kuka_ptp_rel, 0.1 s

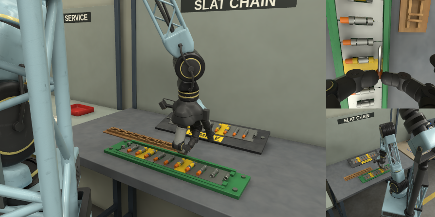R joints 37 21 -27 132 40 23 -52, 329 -434 63, 16 -11 -98, 68 -71 19, 3, tips 0 -16 159, 30 94 176, 0 10 160, -30 96 176. Torso joints 504. Camera -375 -205 394, 95 -19 -26, -19 -98 2

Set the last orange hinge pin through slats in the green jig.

PTP_REL {A1 -3.29, A2 0.35, A3 -3.58, A4 0.90, A5 0.07, A6 -1.16, A7 7.50}
GRIP(0.0)
